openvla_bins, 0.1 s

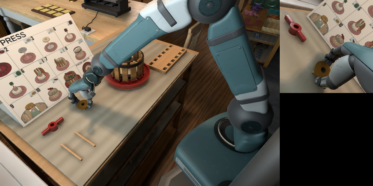R -232 42 750, 0 73 69, -95 -22 23, 42, tips 16 19 124, 24 75 126, 7 76 125. Base. Camera 572, 0 -73 -68

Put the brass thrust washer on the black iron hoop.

128 128 128 128 128 128 72 128 128 128 128 128 128 128 128 128 128 128 128
